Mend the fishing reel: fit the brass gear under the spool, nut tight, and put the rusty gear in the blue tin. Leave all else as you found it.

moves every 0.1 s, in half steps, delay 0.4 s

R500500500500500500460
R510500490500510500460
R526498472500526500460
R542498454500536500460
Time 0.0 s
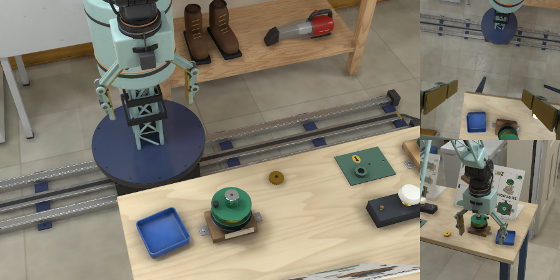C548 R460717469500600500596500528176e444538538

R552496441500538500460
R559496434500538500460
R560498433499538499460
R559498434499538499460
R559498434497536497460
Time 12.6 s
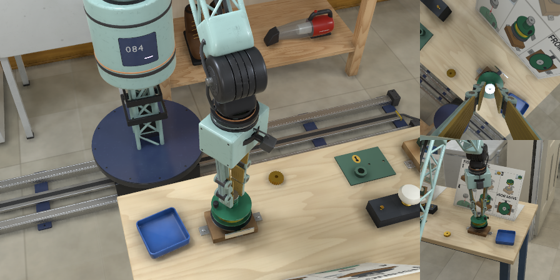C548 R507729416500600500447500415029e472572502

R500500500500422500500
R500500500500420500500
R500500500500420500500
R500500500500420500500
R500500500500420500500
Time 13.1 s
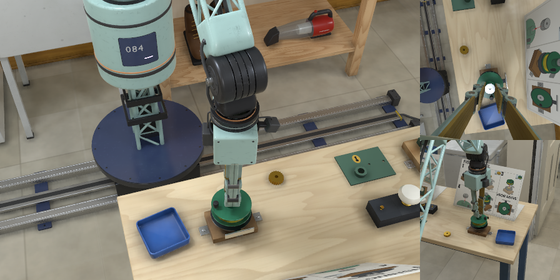C548 R507729416500600500517500401029e472572502

R500500500500422500500
R500500500500422500500
R500500500500422500500
R500500500500420500500
R500500500500420500500
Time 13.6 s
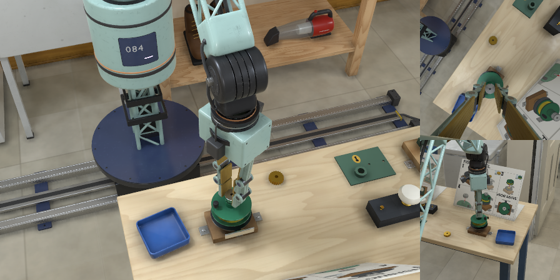C548 R507729416500600500580500441029e473572502

R500500500500422500500
R500500500500420500500
R500500500500420500500
R500500500500422500500
R500500500500422500500
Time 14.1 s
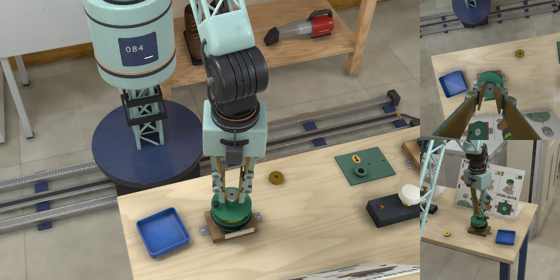C548 R507729417500600500599500512029e473571502

R500500500500420500500
R500500500500420500500
R500500500500422500500
R500500500500422500500
R500500500500420500500
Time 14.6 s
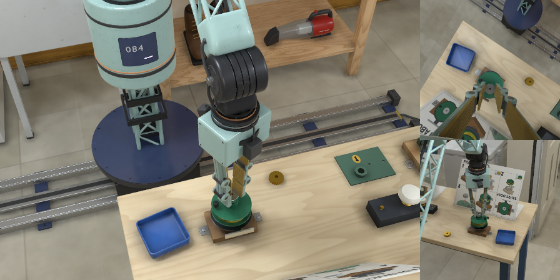C548 R507729417500600500563500578029e473571503

R500500500500420500500
R500500500500420500500
R500500500500422500500
R500500500500422500500
R500500500500420500500
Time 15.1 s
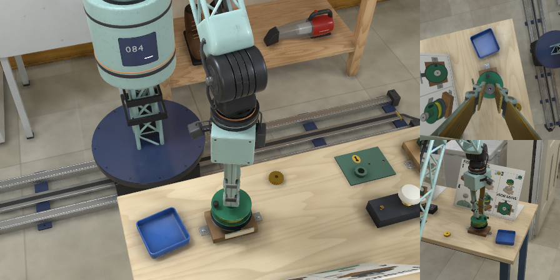C548 R507729416500600500492500600029e472571503

R500500500500420500500
R500500500500420500500
R500500500500422500500
R500500500500422500500
R500500500500430500500
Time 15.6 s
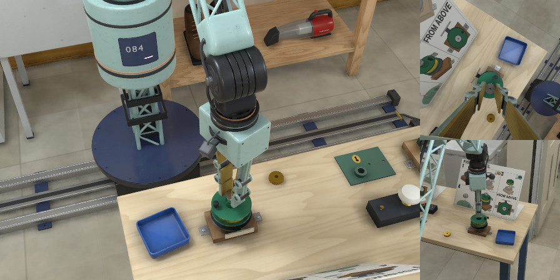C548 R507729416500600500425500566029e472571502

R500500500500446500500
R500500500500464500510
hold
hold
hold
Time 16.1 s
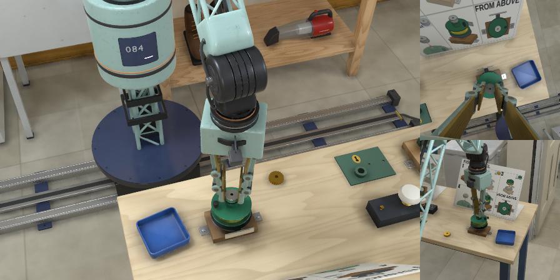C548 R507729416500600500400500502029e472571502

R500500500500512500500
R500500500500534500500
R500500500500556500500
R500500500500572500500
R500500500500578500500
